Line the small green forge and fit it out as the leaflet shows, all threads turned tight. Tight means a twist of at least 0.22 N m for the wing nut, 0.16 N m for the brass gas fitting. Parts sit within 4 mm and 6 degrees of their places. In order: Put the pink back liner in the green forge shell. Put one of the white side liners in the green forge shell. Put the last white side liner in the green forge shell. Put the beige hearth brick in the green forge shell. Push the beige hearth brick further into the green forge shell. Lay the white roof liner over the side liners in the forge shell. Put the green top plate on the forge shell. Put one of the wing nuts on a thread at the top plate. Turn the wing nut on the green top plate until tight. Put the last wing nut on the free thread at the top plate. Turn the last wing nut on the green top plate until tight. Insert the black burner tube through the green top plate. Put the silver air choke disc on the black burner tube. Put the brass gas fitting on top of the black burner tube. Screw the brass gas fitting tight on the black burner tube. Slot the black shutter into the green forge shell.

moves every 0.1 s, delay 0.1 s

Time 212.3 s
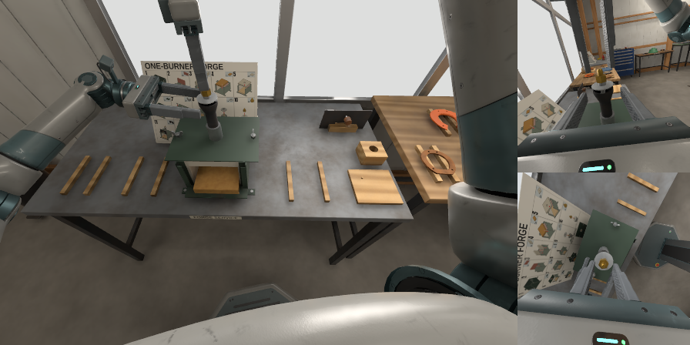C554 R468567368500600500524500403042e541483325 L461583368599514498498500400079e366587290

R541485514500468501500 L451492500
R551489518499461501500 L446491501
R554490518499459500500 L444490500e494496495
R554491518500458500500 L442490500e495494497
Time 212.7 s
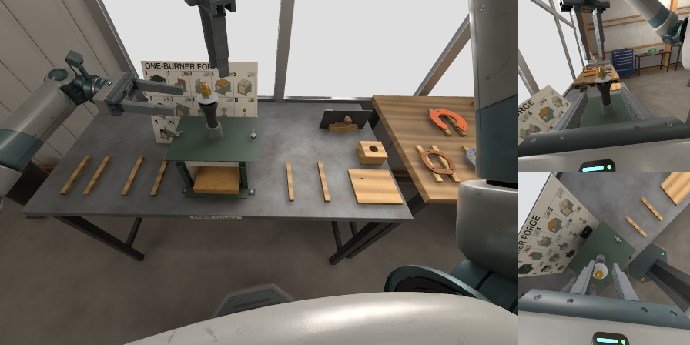C554 R482563373499600499561500421042e555485329 L442580368599514498498500400079e362584286

R553492518500458500500 L452492499
R554493518500457500500 L471495499
R555495518500457500500 L489497499
R555496518500457500500
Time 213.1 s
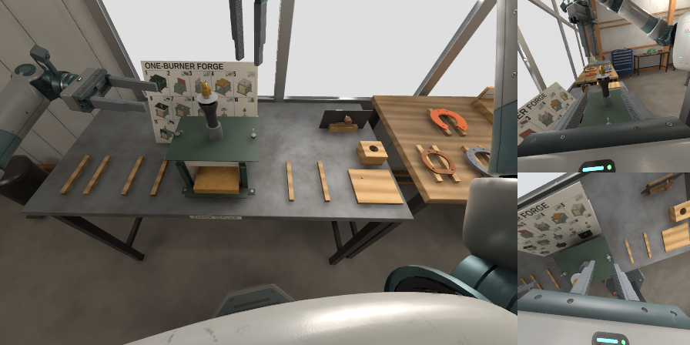C554 R500560380499600499591500460042e572490331 L430579368599513498498500400079e361582285

R555497519500457500500e535517506
R554498519499457499500
R554500518499457499500
R554501518500458499500
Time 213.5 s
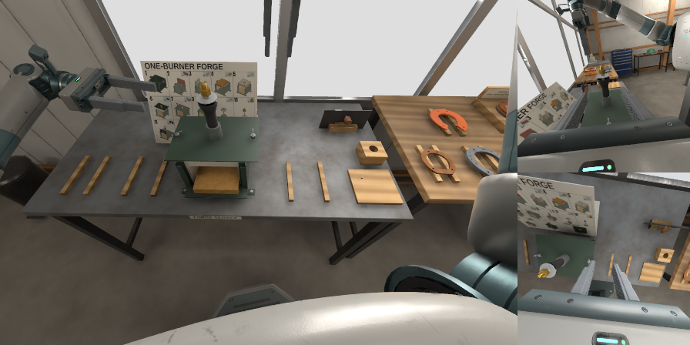C554 R518560386500600498600500509042e584496333 L430579368599514498498500400079e361582285

R555503518500458500500
R555504519500457500500
R554506519500457499500
R554508518500457499500e522517501
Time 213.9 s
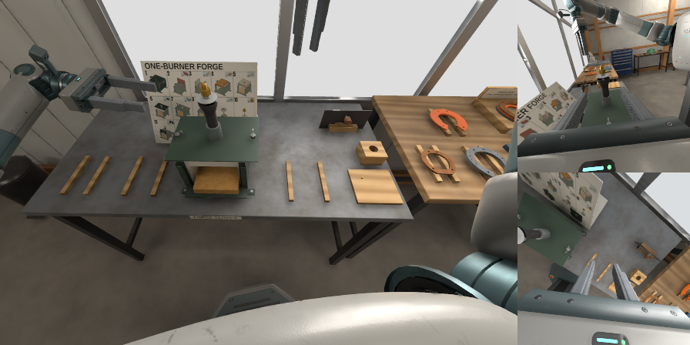C554 R537561393501600498583500556042e595503333 L430579368599514498498500400079e361582285

R553510518500457499500
R553512518500457499500
R552515518500457499500
R551518518500457499500
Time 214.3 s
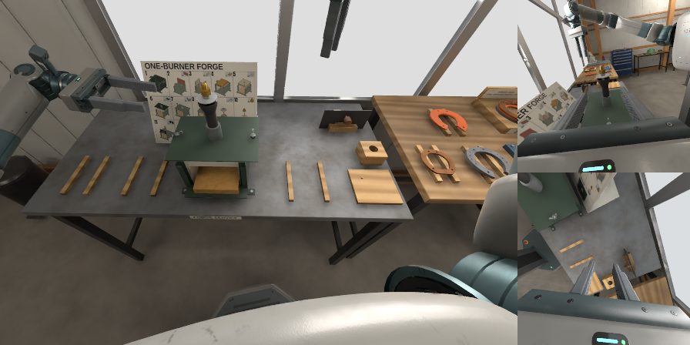C554 R554565399503600499546500589042e604508332 L430579368599514498498500400079e361582285

R549521517500457499500
R548524517500457499500
R546527516500457499500
R544531515500457499500
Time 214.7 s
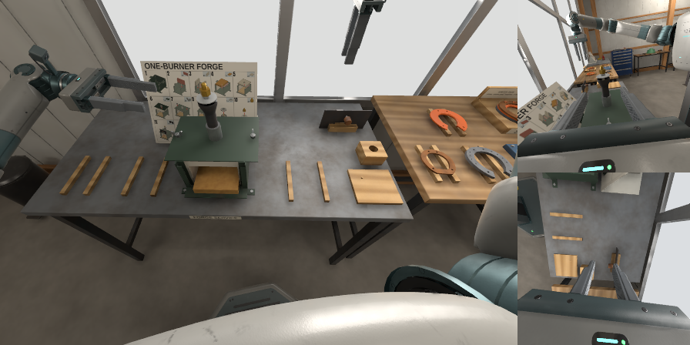C554 R571574406503600500497500600042e611516332 L430579368599514498498500400079e360582285

R541535514501458499500e514522500
R538539513501458499500
R534542512501457499500
R530545510501457499500
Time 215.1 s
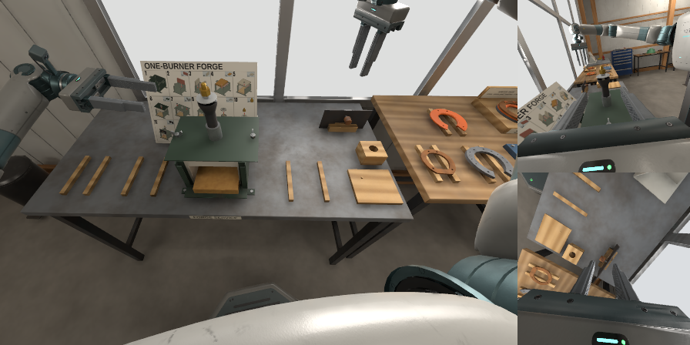C554 R584587410504600502450500586042e617524331 L430579368599514498498500400079e360582285

R525548509501457499500
R521550507501457499500
R516552505501457499500
R512553504501457500500
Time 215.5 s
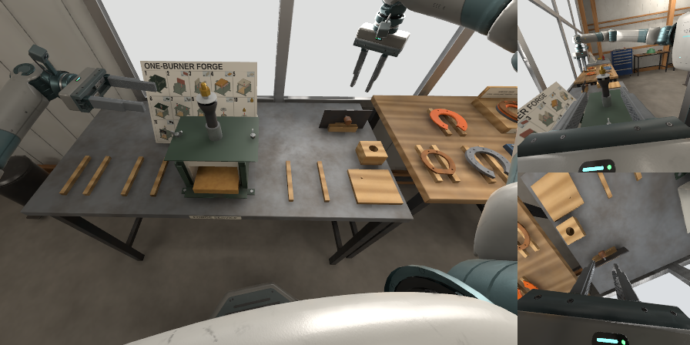C554 R591604413503600504414500551042e621534331 L430579368599514498498500400079e360582285

R508552502501459500500
R505548501501462500500e500522504
R503537500501471499500e498516504
R501521499500483500500
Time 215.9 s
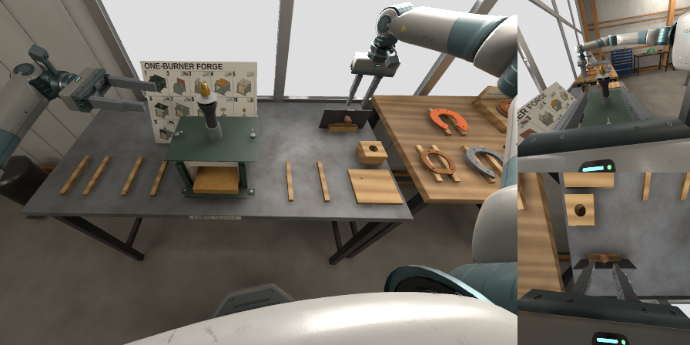C554 R594621414500600505400500509042e622542331 L430579368599514498498500400079e360582285

R500508499500493500500
hold
hold
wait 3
R498498499
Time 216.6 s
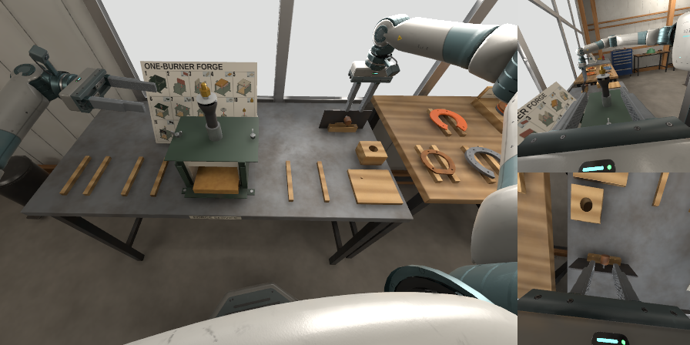C554 R594623414500600505400500503042e622543331 L430579368599514498498500400079e360583285

hold
hold
hold
hold
R499511500501500500504
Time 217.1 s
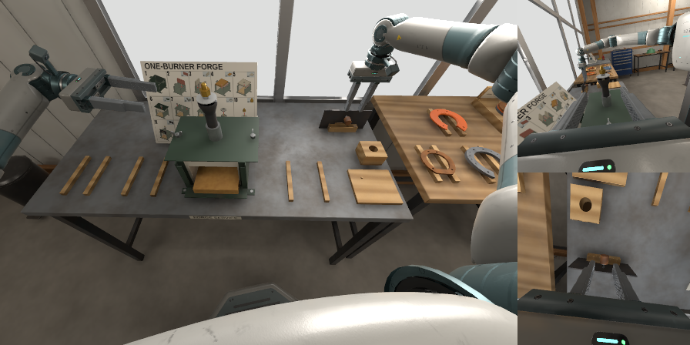C554 R593623415500600505400500503042e622543331 L430579368599514498498500400079e360583285

R499523501
R499531500
R499531500500499500500
R499529499
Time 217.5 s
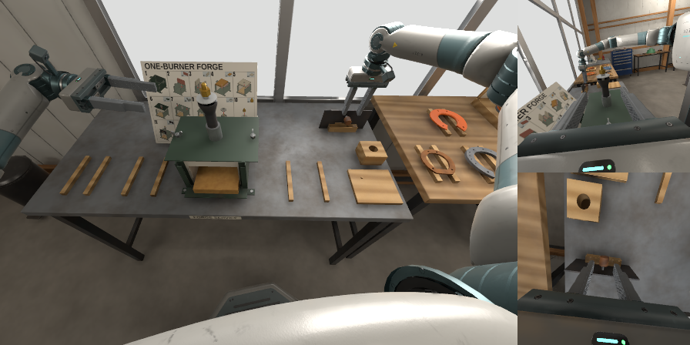C554 R593631415500600506400500503046e621547332 L430579368599514498498500400079e360582285

R500526499
R500517499
hold
hold
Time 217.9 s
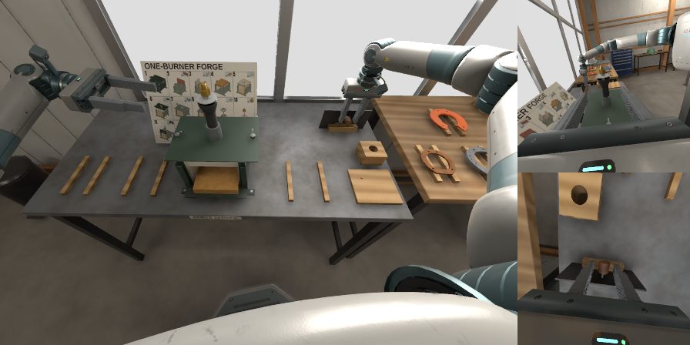C554 R593639415500600505400500502046e620551332 L430579368599514498498500400079e360582285

hold
R500499498500500500460
R500499499500500500460
R500499499500500500460
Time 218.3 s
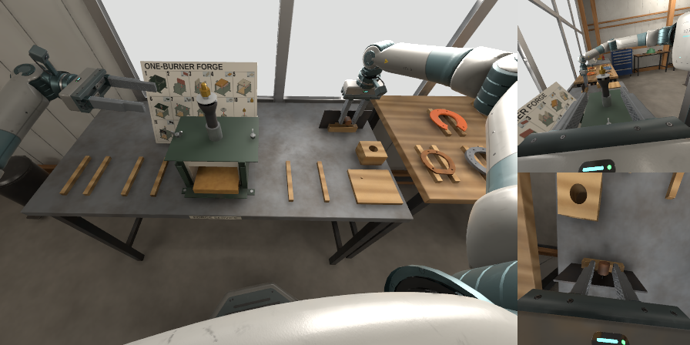C554 R593639415500600506400500502025e621551332 L430579368599514498498500400079e360583285

R500499499500500500490
R500499499500500500490
R500499499500500500490
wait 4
R500491498
R500483498
R500474497
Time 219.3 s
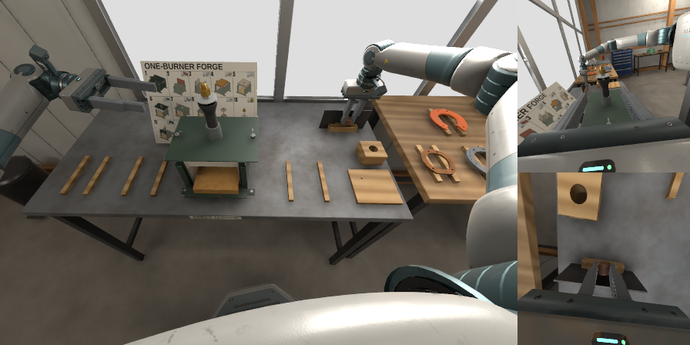C554 R593638415500600505400500502025e621550332 L430579368599514498498500400079e360582285

R498469496
R489464488
R478461479
R465457467e508477493
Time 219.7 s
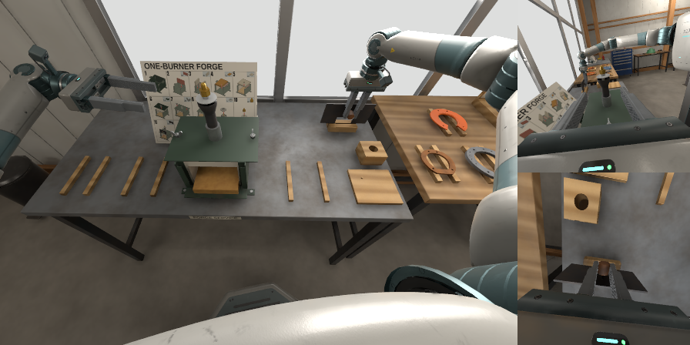C554 R590628412500600505400500502025e623545330 L430579368599514498498500400079e360582285

R456456459500500500500e508475491
R449457453e504476494
R447458451499500500500e500477496
R445460450e496478499
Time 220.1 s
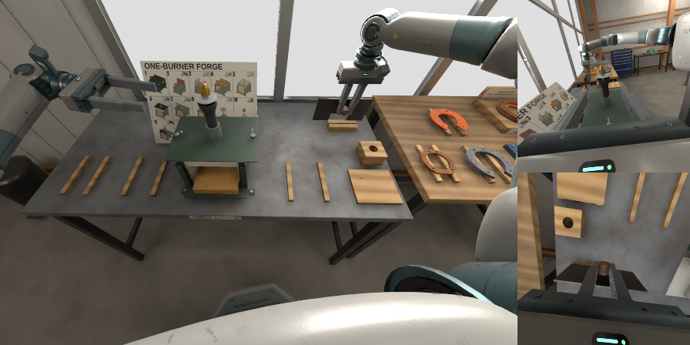C554 R575614398501600505400501502025e626537327 L430579368599514498498500400079e360582285

R444462450e492479502
R442464450499500501500e488480505
R441465450e483480508
R440467450e477478511
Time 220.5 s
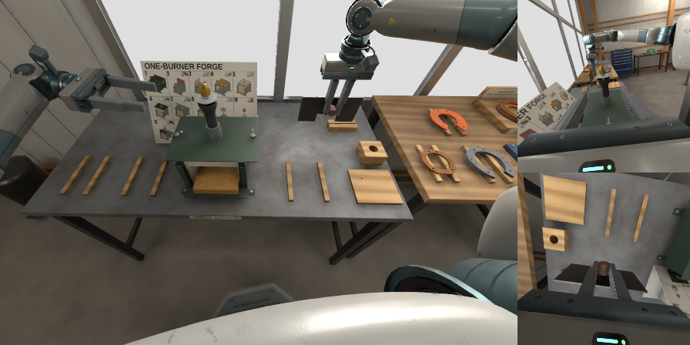C554 R556602381501600504400500502025e624530327 L430579368599514498498500400079e360582285

R439468450499500500500e472476513
R438471451e467476515
R437473451e463476516
R436475452499500501500e457476517
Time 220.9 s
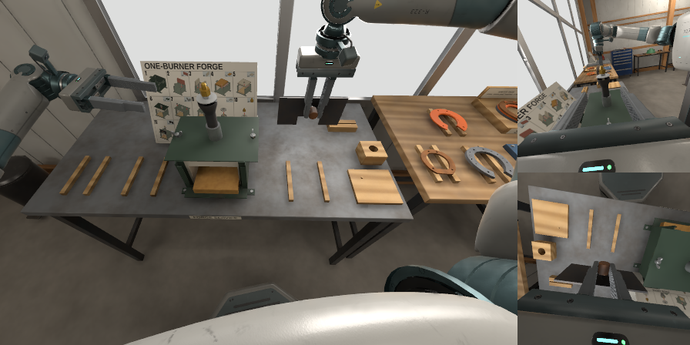C554 R535593365501600503400501502025e614521332 L430579368599514498498500400079e361582285

R435478452e451476517
R434481452e445476517
R432484453499499501500e440479517
R431489455e434481516
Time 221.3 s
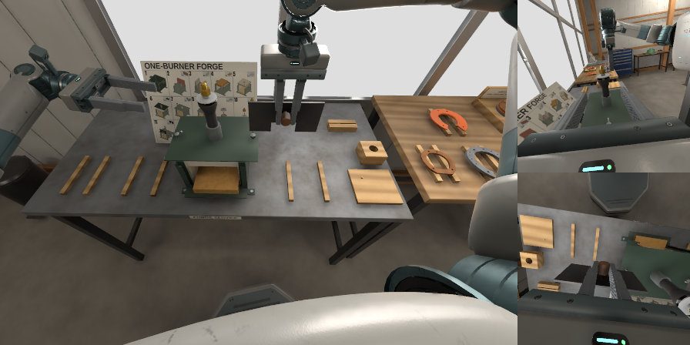C554 R513587350501600502400501502025e597513337 L430579368599514498498500400079e361582285

R429494457499500500500e430484515
R428501459499500500500e425489513
R428506463499500501500e423494510
R431515468e426502508
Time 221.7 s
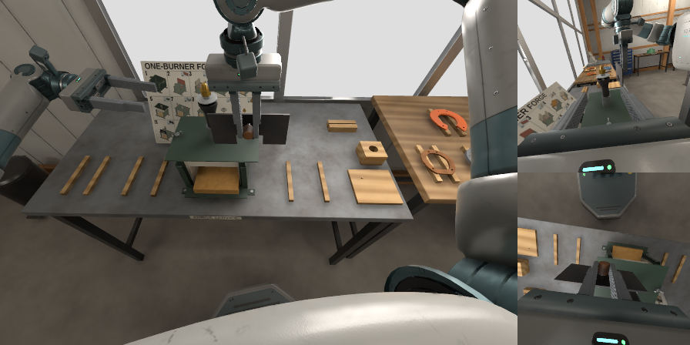C554 R489587337501600501400501502025e573508342 L430579368599514498498500400079e361583285

R436521474e430509507
R446525482e440513505
R458524489500500501500e453516504
R474516494e471511502
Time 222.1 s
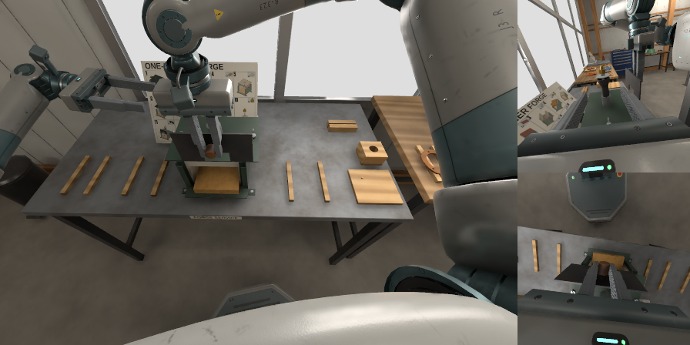C554 R470595330501600500400501502025e552511343 L430579368599514498498500400079e361582285

hold
hold
hold
hold
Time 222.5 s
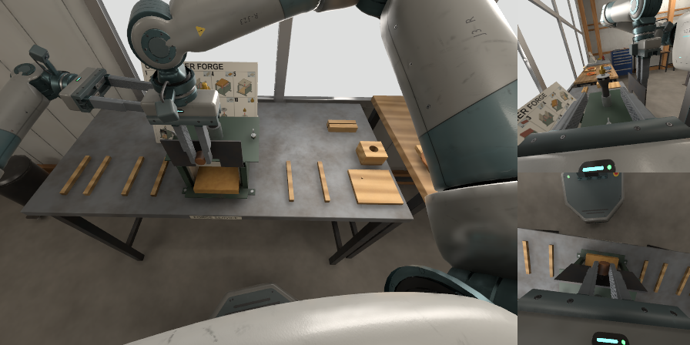C554 R467597329500600500400500502025e549512344 L430579368599514498498500400079e361582285

R501498500
hold
hold
R503498500
hold
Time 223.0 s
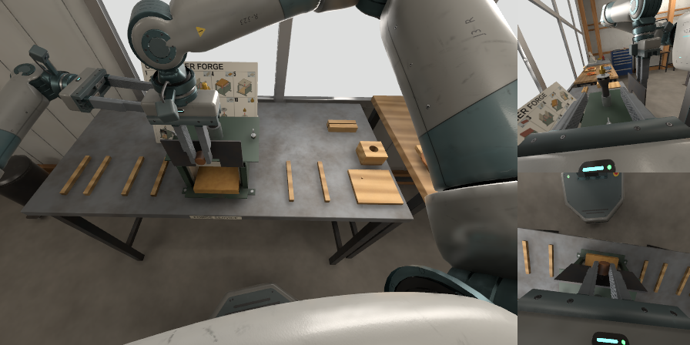C554 R467597329500600500400500502025e549512344 L430579368599514498498500400079e361582285

hold
hold
hold
R501501502500500500500
R501505506
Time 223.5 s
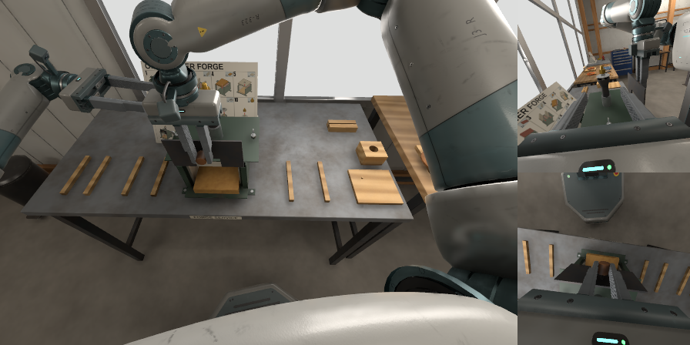C554 R467598330500600500400500502025e549512344 L430579368599514498498500400079e361582285

R501508508499500500500
R501509509
R501505507
R501501506
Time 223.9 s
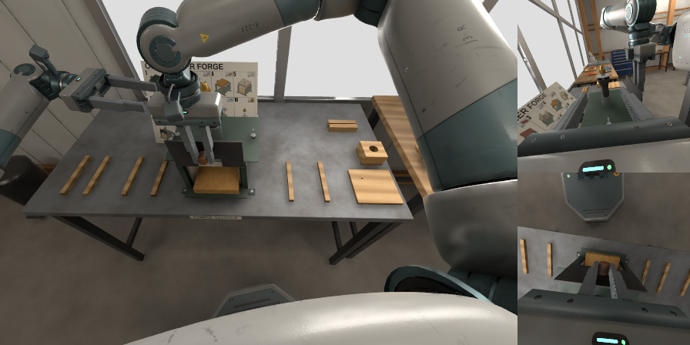C554 R467601333500600499400500502025e549516345 L430579368599514498498500400079e361582285

R501498505
R502498505
R502500503
R501502501
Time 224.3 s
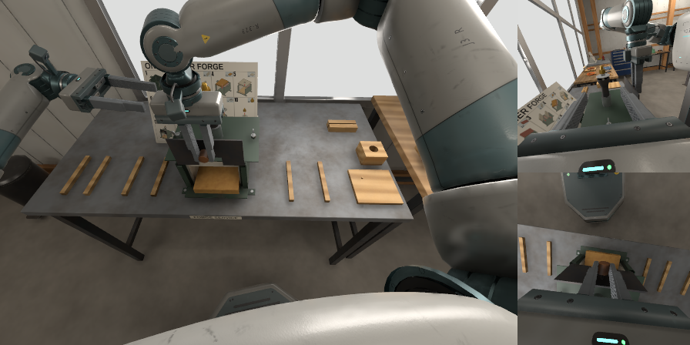C554 R467602335500600499400500502025e550517345 L430579368599514498498500400079e361582285

R501503499
R501503499
R501503499
R501503499
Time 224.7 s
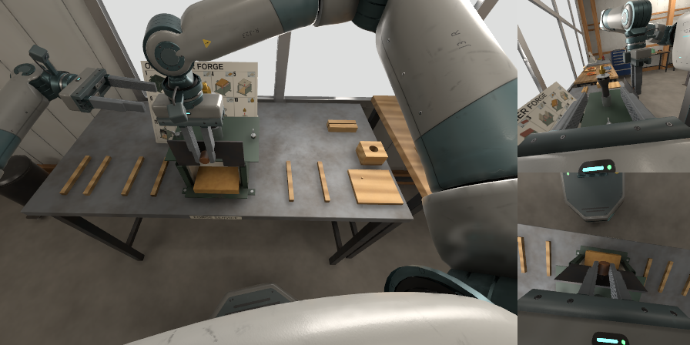C554 R467604335500600499400500502025e550518346 L430579368599514498498500400079e361582285

hold
hold
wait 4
R501497499
hold
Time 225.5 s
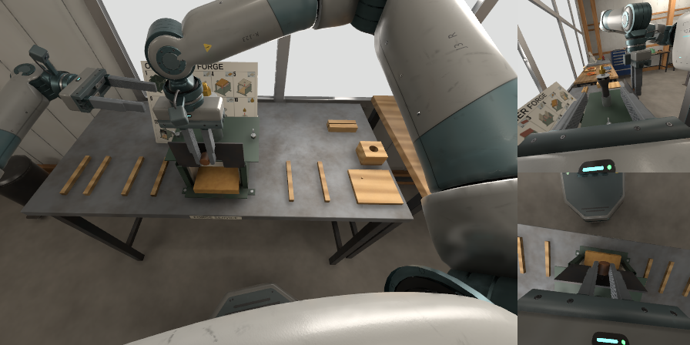C554 R467604334500600499400500502025e549518346 L430579368599514498498500400079e361582285

hold
R501509499
R502521499
R502531498e495519505
R502533499e495520505
R501532498e494521505
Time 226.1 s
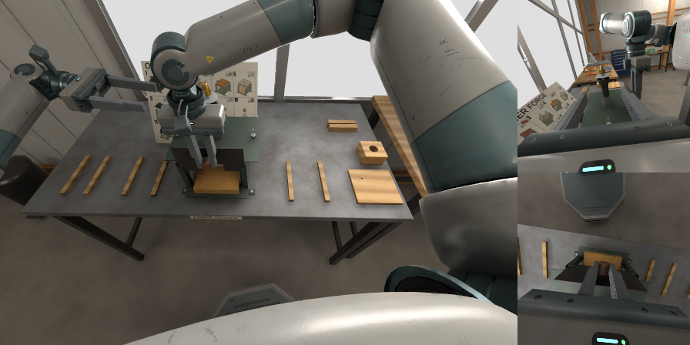C554 R467612334500600499400500502025e548523347 L430579368599514498498500400079e361582285

R501531499e496521505
R501524499e495516503
R501515499e497511502
R501508500e497507501
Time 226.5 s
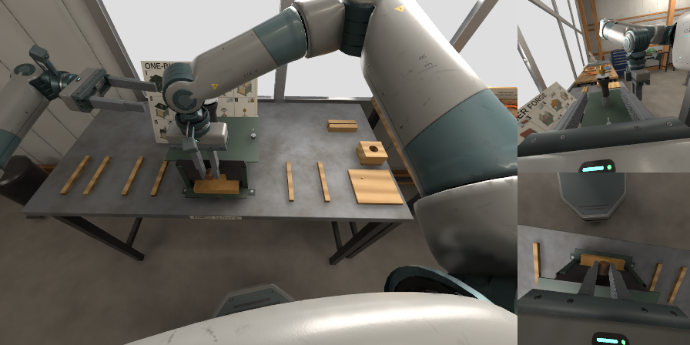C554 R467623334500600499400500502025e547529349 L430579368599514498498500400079e361582285

R501505499e498506501
Re500504501
hold
hold
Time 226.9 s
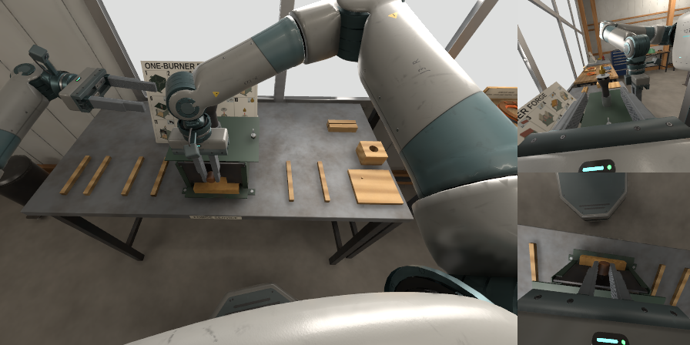C554 R467625334500600499400500502025e546530349 L430579368599514498498500400079e361582285

hold
hold
R501500499500500500521
hold
hold
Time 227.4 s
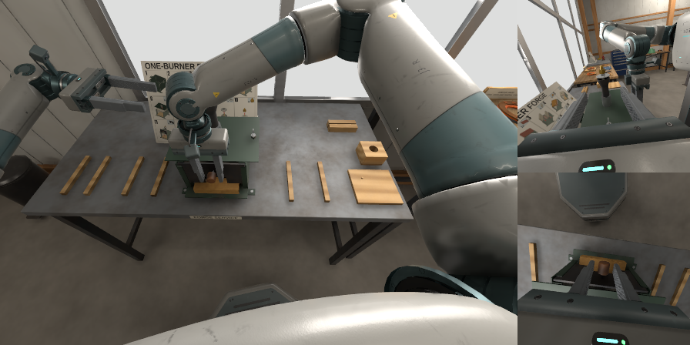C554 R467625334500600499400500502046e546530349 L430579368599514498498500400079e361583285

hold
R501494499
R501482497
R501470496
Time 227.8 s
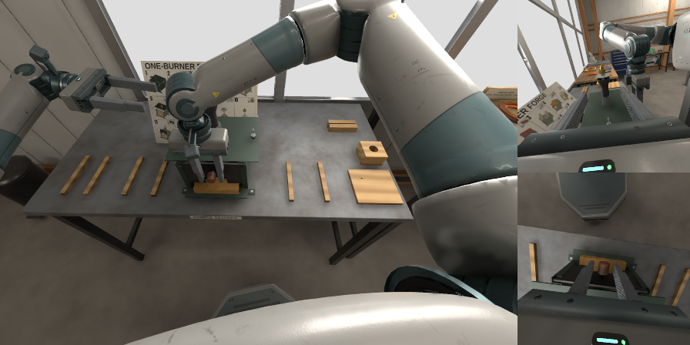C554 R467624334500600499400500502046e547529349 L430579368599514498498500400079e361582285

R501460494e504477495
R501454492e505471493
R501449489e505470492
R501446487e504470491
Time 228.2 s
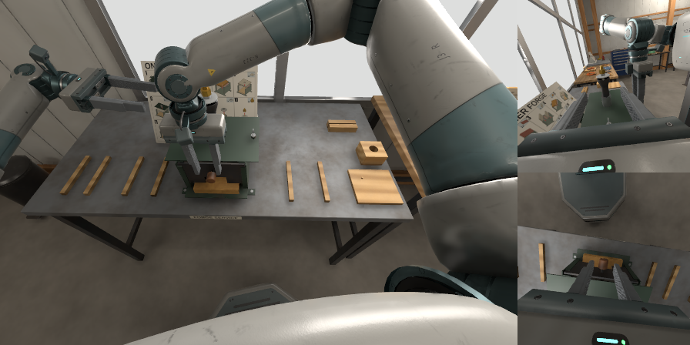C554 R467609332500600499400500502046e548520347 L430579368599514498498500400079e361583285

R501444486e504469490
R501454488e503475491
R501471492e502485494
Re500496498
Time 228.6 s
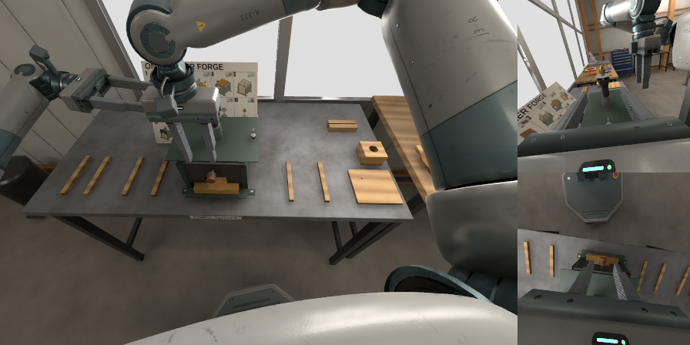C554 R467593328500600499400500502046e549511343 L430579369599514498498500400079e361583286

hold
hold
hold
hold
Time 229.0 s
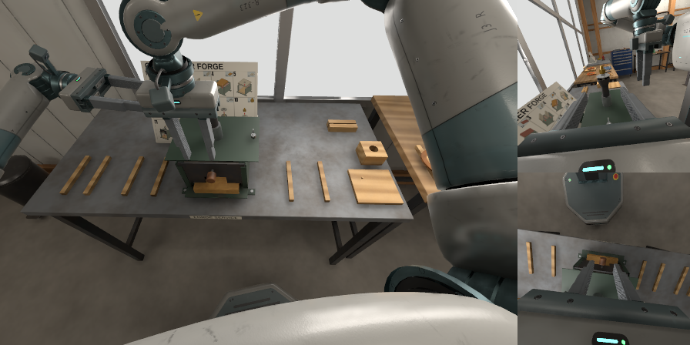C554 R467593328500600499400500502046e549510343 L430579369599514498498500400079e361582286

hold
hold
hold
hold
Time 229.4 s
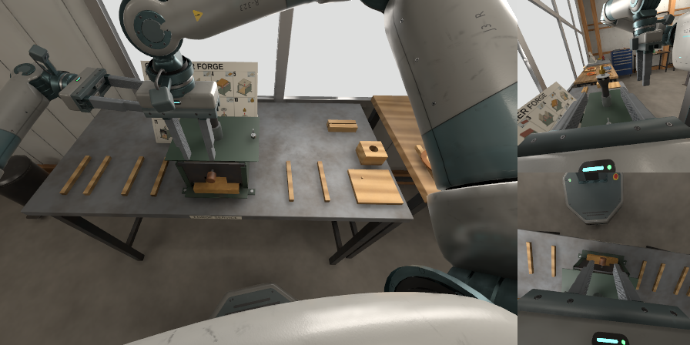C554 R467593328500600499400500502046e549510343 L430579368599514498498500400079e361582286

hold
hold
hold
hold
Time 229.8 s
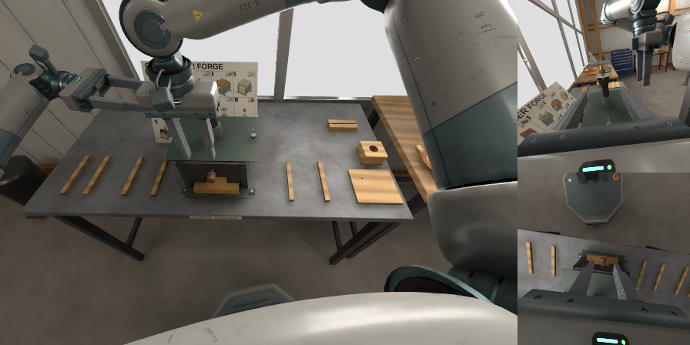C554 R467593328500600499400500502046e549510343 L430579368599514498498500400079e361582286

done
